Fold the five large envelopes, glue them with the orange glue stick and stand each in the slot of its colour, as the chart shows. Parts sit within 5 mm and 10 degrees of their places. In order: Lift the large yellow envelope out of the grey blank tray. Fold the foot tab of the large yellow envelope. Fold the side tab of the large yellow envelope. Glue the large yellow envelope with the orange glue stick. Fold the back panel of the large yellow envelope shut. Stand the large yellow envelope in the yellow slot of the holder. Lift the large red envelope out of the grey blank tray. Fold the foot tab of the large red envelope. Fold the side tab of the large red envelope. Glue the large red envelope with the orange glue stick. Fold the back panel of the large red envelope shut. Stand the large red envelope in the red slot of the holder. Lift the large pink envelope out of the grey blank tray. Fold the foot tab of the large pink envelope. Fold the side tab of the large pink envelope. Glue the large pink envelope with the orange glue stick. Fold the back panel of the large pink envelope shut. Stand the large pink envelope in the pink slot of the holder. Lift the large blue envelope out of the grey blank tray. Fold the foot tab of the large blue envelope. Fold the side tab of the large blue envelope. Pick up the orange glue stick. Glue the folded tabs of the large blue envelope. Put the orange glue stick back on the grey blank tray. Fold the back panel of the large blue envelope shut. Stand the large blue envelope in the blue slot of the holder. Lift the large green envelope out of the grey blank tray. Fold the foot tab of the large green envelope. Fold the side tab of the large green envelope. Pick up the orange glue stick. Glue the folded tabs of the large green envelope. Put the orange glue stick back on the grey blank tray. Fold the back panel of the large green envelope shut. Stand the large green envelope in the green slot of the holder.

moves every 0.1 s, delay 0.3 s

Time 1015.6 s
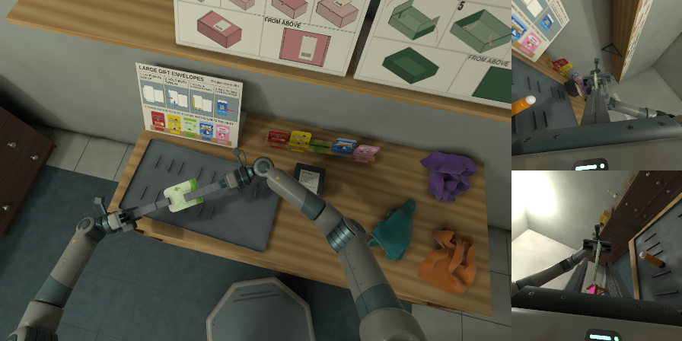C569 R444730312407511465498594533042e573725281 L433729311593489534502406466000e362707208

hold
hold
hold
R500499499500500500460
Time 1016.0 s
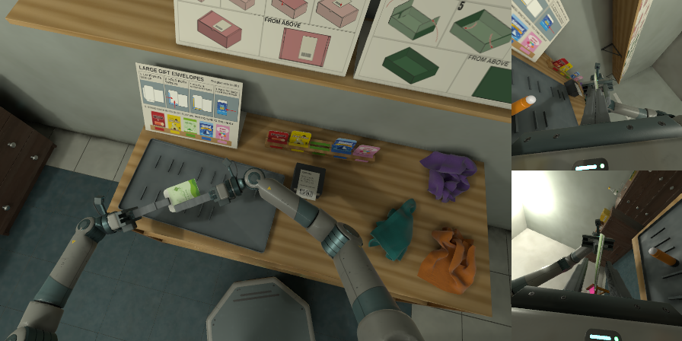C569 R438732305407511465498594533042e570728278 L432729311593489534502406466000e362707208

R500499499500500500460
R501499499500500500479
hold
hold
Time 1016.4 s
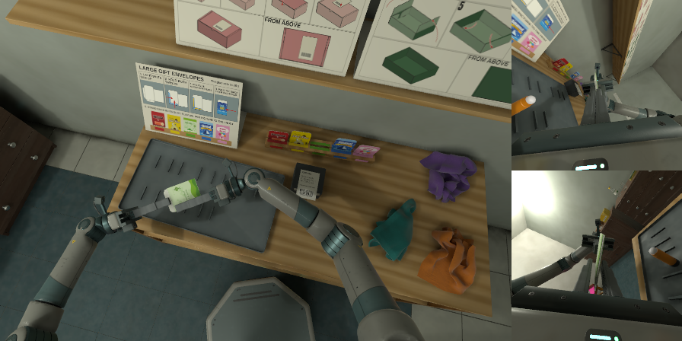C569 R438732305407511465498594533006e570728278 L432729311593489534502406466000e362707208

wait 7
B500500498
B500500491
B500500480
B500500469
B500499460
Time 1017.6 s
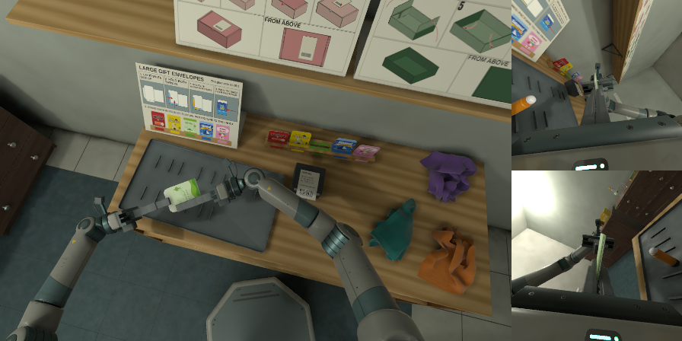C569 R438732305407510465498594533002e570728278 L433730311593490534502406466000e362707208

B500499451
B501500443
B501500436
B500499430
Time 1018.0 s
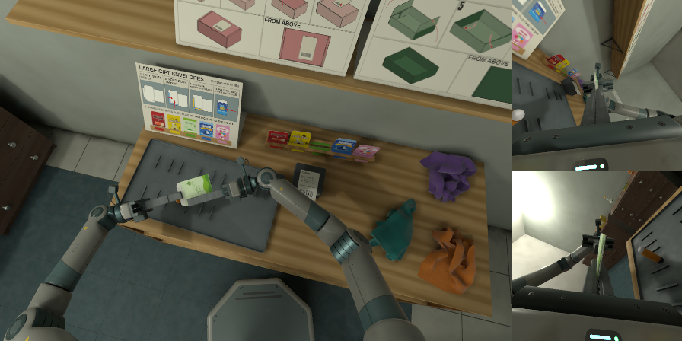C569 R449732311404510474501594533002e578728272 L444730318596490526499406466000e365707221

B500499426
B500499423
B500499421
B500499421
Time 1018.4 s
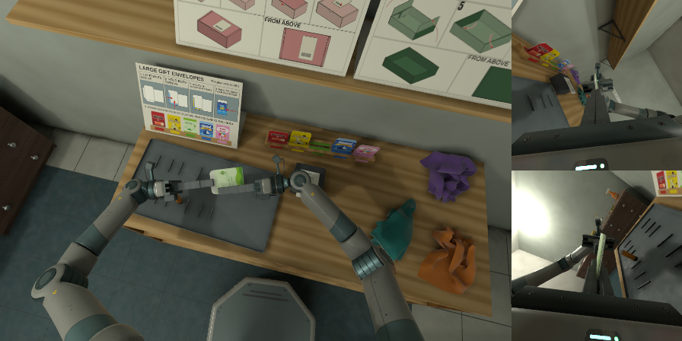C569 R475732321401510492507594532002e594728258 L471730329599489507492406467000e376707249

B501500423
B501500426
B500499430
B500499435
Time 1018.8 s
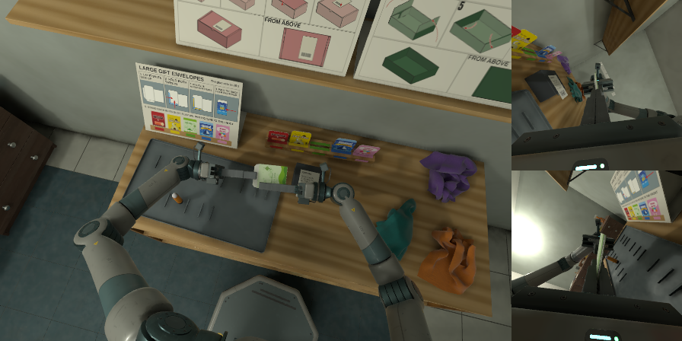C569 R509732326402510516515594530002e610728236 L508730334598490483485406470000e396707279

B500500442
B500500450
B500499459
B501499468
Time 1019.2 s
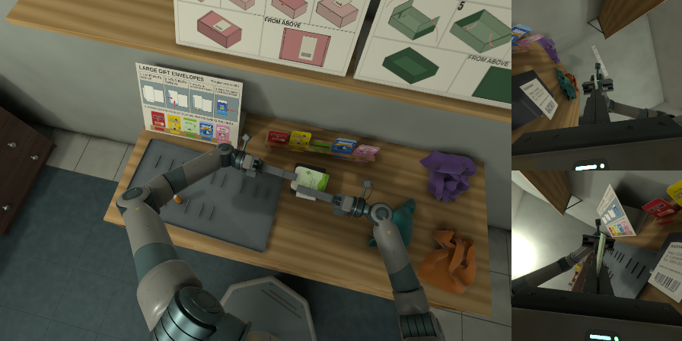C569 R540732323408510537521594526002e620728214 L541730331592490463479406474000e419707302

B500500478
B500500489
hold
hold
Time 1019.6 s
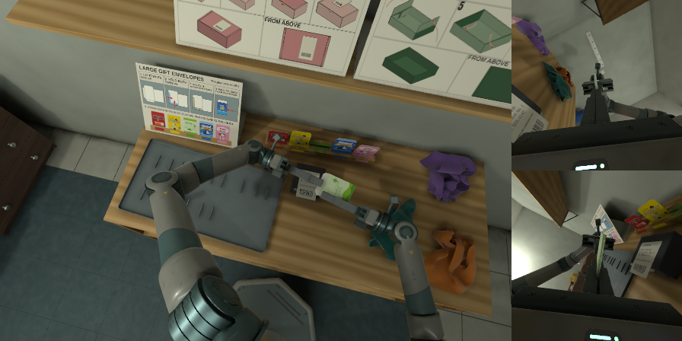C569 R559732318413510548524594523002e623728200 L560730326587490451476406477000e436707313

hold
hold
R500499498500500500524
hold
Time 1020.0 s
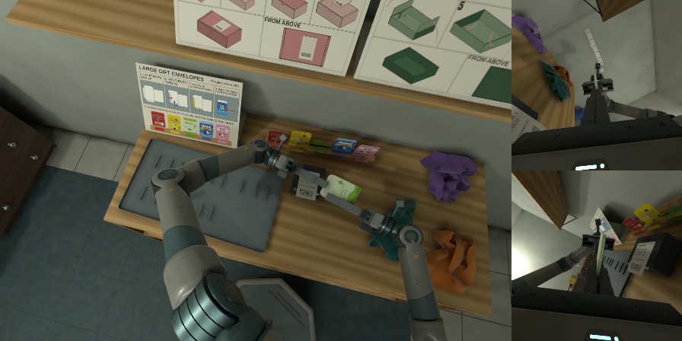C569 R561732317414510550525594523002e624728198 L562730325586489450475406477000e438707314

hold
hold
hold
R514497491
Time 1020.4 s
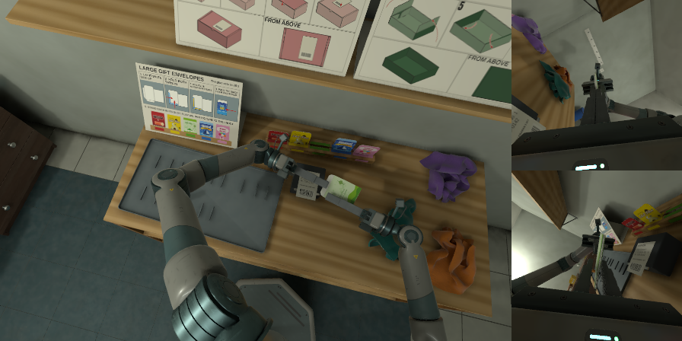C569 R561732317414510550525594523026e624728198 L563729325586489449475406477000e438707314

R534495479
R553493468
R563491461501500500504
R564489459
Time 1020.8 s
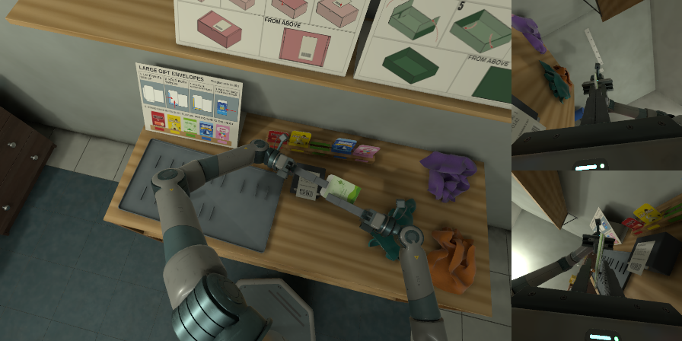C569 R563731316414511550525594522026e624728198 L562729325586489449475406477000e438707314

R562487458501500500510 L500499499
R555481456 L501497505509500498500
R548475453500499500500 L503494513523500495500
R535476460 L505490520535501492500
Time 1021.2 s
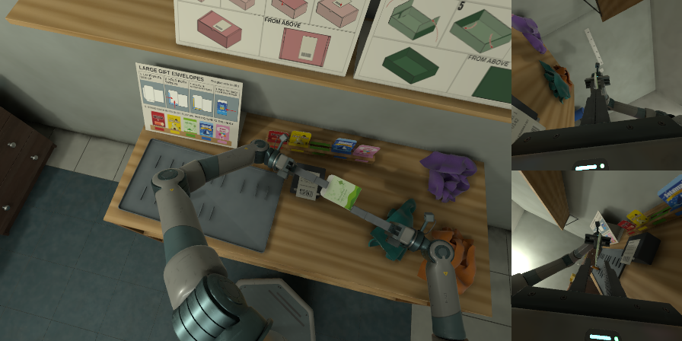C569 R583729304414511551525594523040e634726186 L563729325586489449475406477000e438707314

R520484474 L506489524542502490500
L506489525545503490500
L506491525545504490500
R500498498 L506492524545506490500
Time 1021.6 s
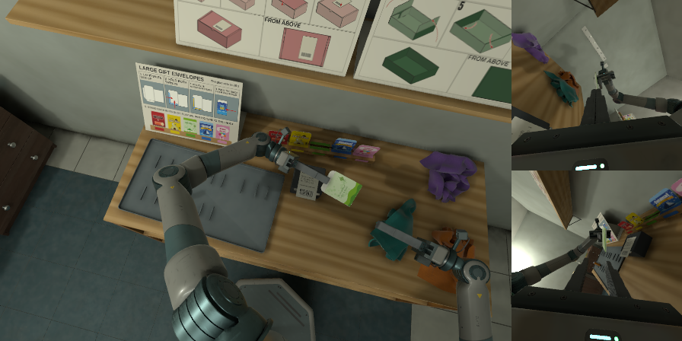C569 R598722291414511550525594523040e643722173 L564728330585497447469416455000e440706316

L506493524544508490500
L506494523544510490500
L505495522544512490500
L505496521543513491500
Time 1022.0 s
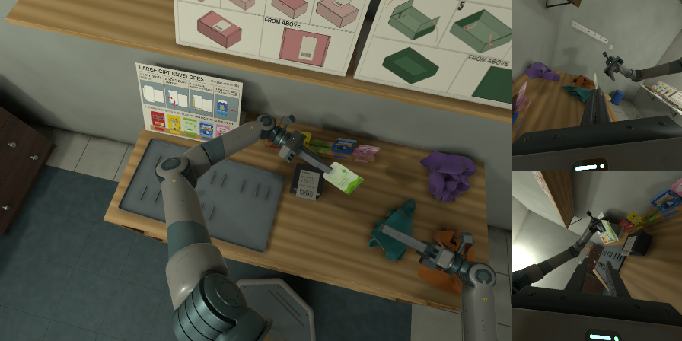C569 R599721289414511550525594523040e644721171 L566725338583515446458453423000e443701321

L504498521543515491500
L503499520542517492500
L503500519542519492500
L503501518541521493500
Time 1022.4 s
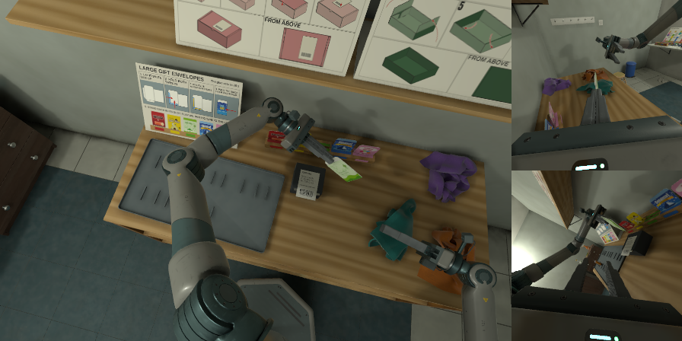C569 R599721289414511550525594523040e644721171 L567724346578533447444499417000e449697326

L503503517540522494500
L502504517539524495500
L502505517538525495500
L501506516537527496500
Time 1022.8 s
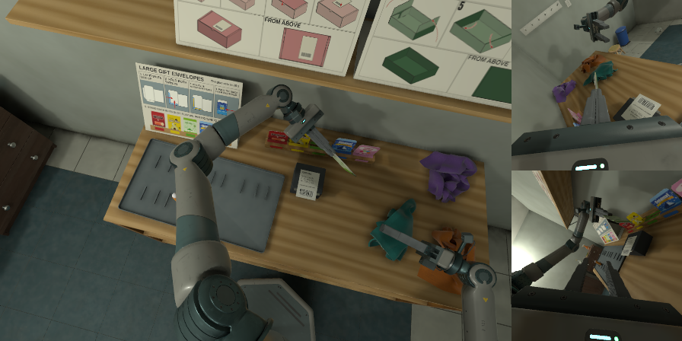C569 R599721289414511550525594523040e644721171 L568725353570550450430540441000e455693330

L501507515536529497500
L501507514535531498500
L500509513534532499500
L500510513532533500500
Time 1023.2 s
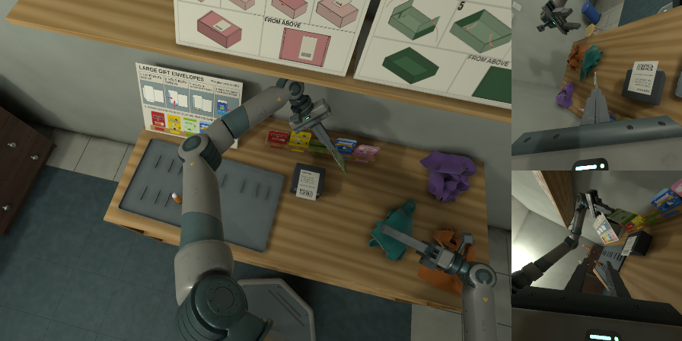C569 R599721289414511550525594523040e644721171 L569727359560567456422560485000e462689333

L499511513531534502500
L498512512529536503500
L499512511527537504500
L498513510526538506500
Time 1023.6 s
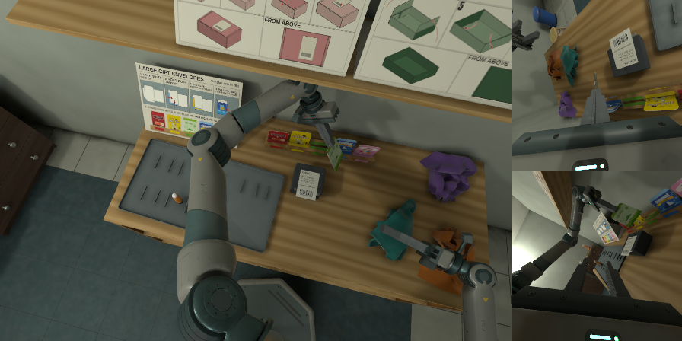C569 R599721289414511550525594523040e644721171 L569730363546581465427557536000e469685336

L498514510525539507500
L498515509523540508500
L497516508521540510500
L497517508518540511500
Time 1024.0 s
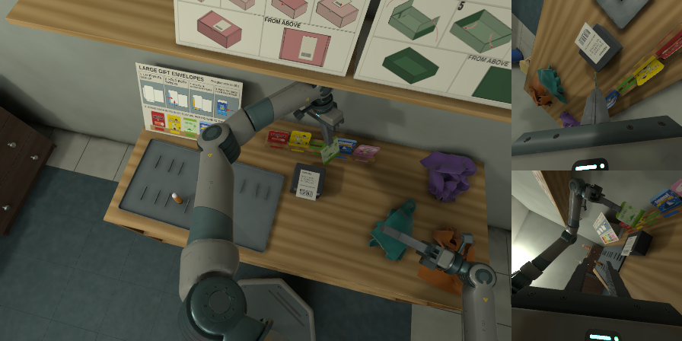C569 R599721289414511550525594523040e644721171 L569735367530593476449536578000e476682338

L498517509517539512500
L499517514514533511500
L501516520510525508500
L502516528506516505500
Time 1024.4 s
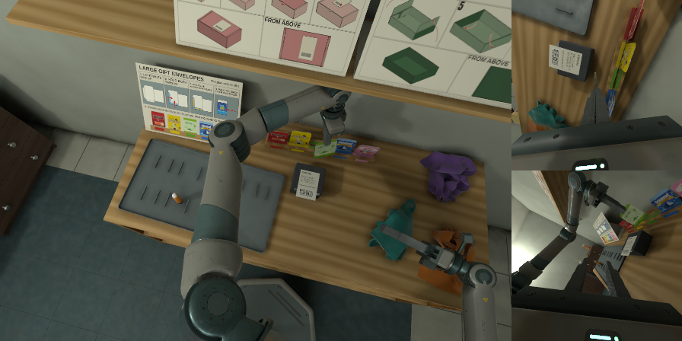C569 R599721289414511550525594523040e644721171 L568741371511599489488512599000e483679339

L504515534
L504512530502503501500
L502507519
hold
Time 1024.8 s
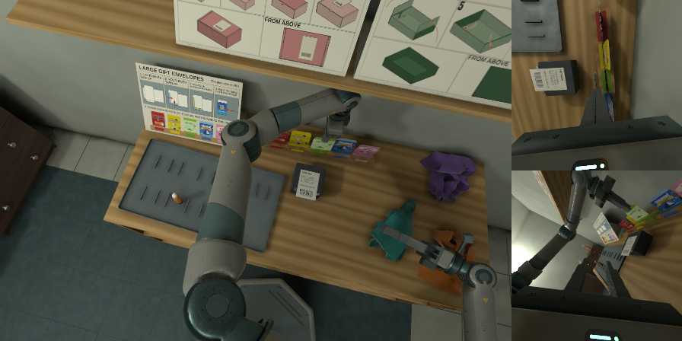C569 R599721289414511550525594523040e644721171 L568746378501600498515502599000e491678339

hold
hold
hold
L500499499
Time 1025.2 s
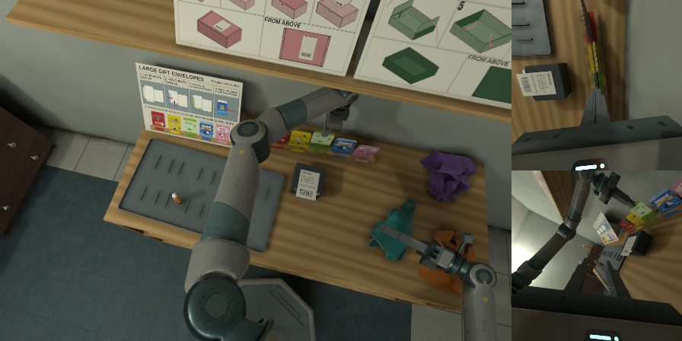C569 R599721289414511550525594523040e644721171 L569749385500600499517501599000e498678338

hold
L502500498501500502500
L504501498501500505500
L507502498502500507500
L508502498502501508500
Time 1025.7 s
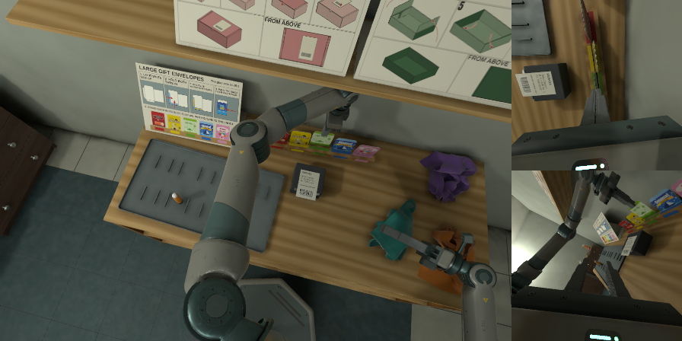C569 R599721289414511550525594523040e644721171 L569749385500600499516501599000e498678338

L506501498502500507500
hold
R499499499 L501499498501500502500
hold
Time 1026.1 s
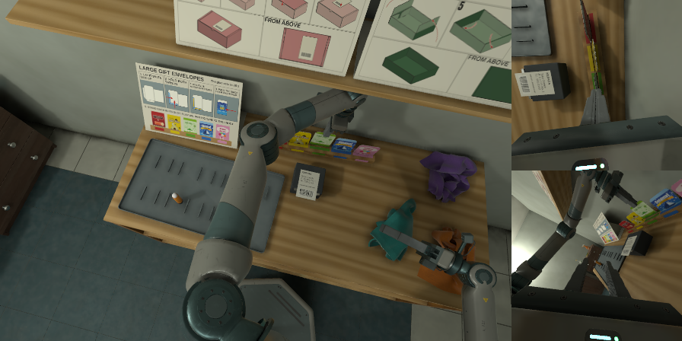C569 R599721289414511550525594523040e644721171 L572750384493600501517500599000e504677337

hold
hold
hold
hold
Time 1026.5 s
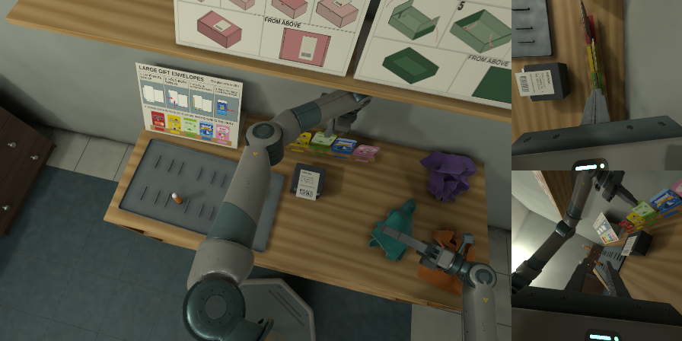C569 R599721289414511550525594523040e644721171 L572751384490599502517500599000e507676336

L499498498
hold
L499498498
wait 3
L500501499
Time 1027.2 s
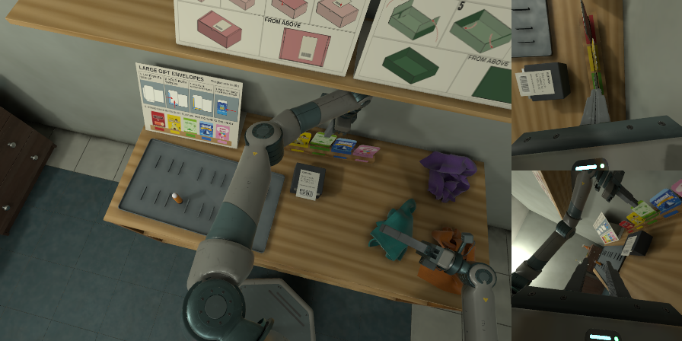C569 R599721289414511550525594523040e644721171 L572750384490599502517500599000e507676336

L499504499
L499506499
L498506499
L499506499
L499505499
L502504499
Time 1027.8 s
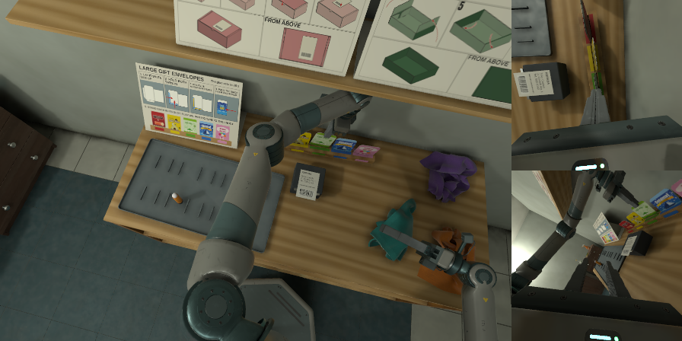C569 R599721289414511550525594523040e644721171 L572752384490599502517500599000e507677336

L504501498
L504500498500500499500
L501500498499500498500
L498501499499500496500
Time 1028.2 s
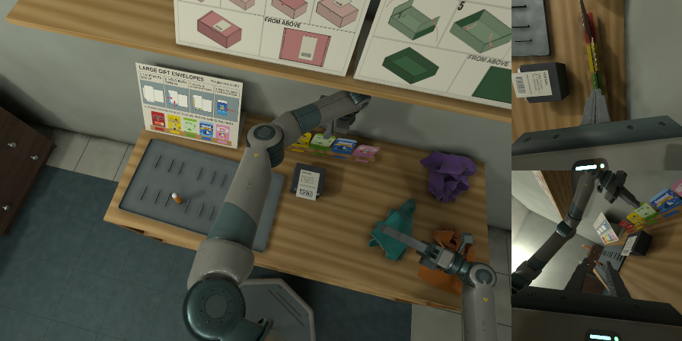C569 R599721289414511550525594523040e644721171 L572754384490599502517500599000e508678336

L495502499499500495500
L494503500499500494500
L493503500499500494500
L494502500499500495500
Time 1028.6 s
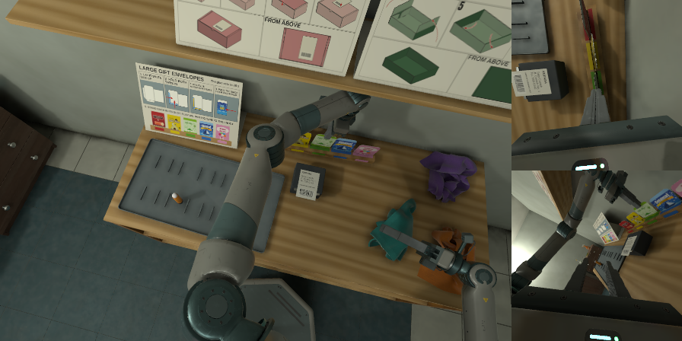C569 R599721289414511550525594523040e644721171 L573755384492600501517500599000e508678336

L496502501498500496500
L498502502498500498500
L499503503497500500500
L500503502
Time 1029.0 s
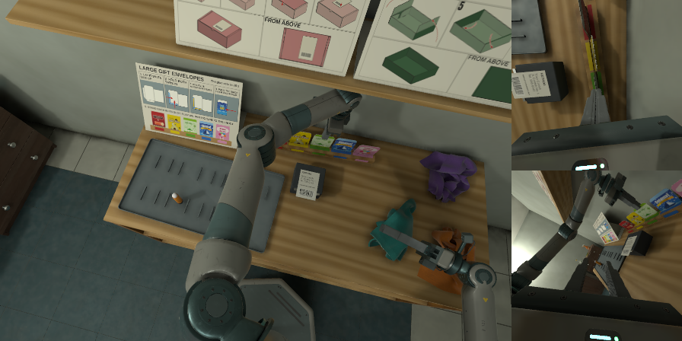C569 R599721289414511550525594523040e644721171 L571756385498600500517500599000e502680337

L500504501498500500500
L499505500
L499506499
L499505498
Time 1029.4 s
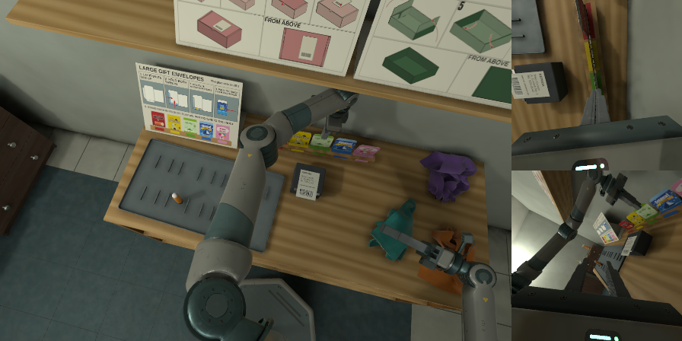C569 R599721289414511550525594523040e644721171 L571757386499600497517503599000e503680336

L500503498
L499499498
L500499499
hold
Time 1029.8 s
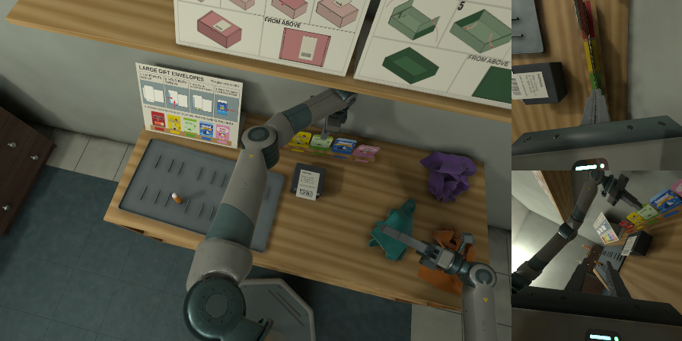C569 R599721289414511550525594523040e644721171 L571759386500600496517504598000e504681336

hold
hold
hold
L500499498500500500524
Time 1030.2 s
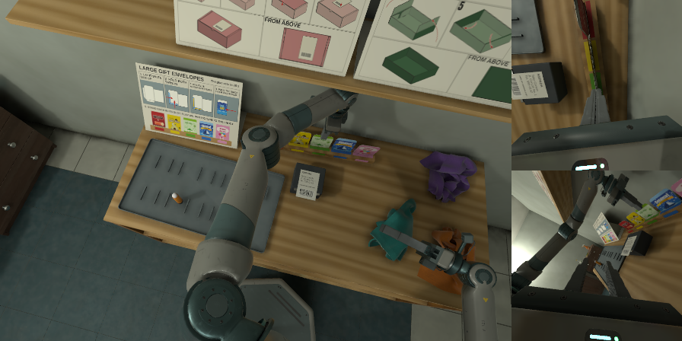C569 R599721289414511550525594523040e644721171 L571759386499600496517504598000e505681336

hold
hold
L499498499
L499496499
L499485497
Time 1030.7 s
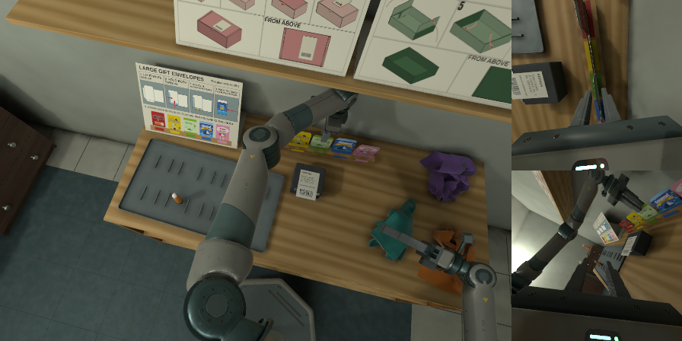C569 R599721289414511550525594523040e644721171 L571759386499600496517504598024e505681336

L498472494
L496465483
L492466470
L489472456
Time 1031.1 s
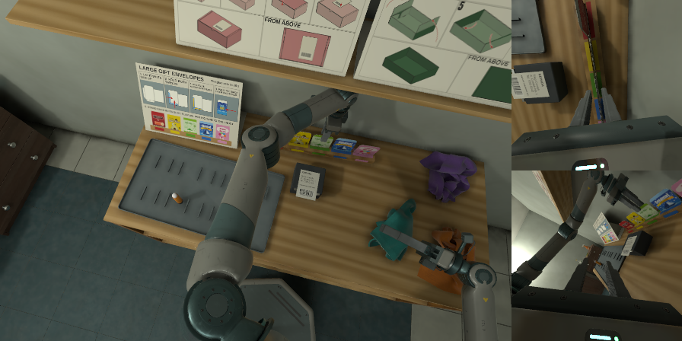C569 R599721289414511550525594523040e644721171 L571757386499600496517504598024e505680336

L487477447500500500500
L486482439
L485485434
L484488431
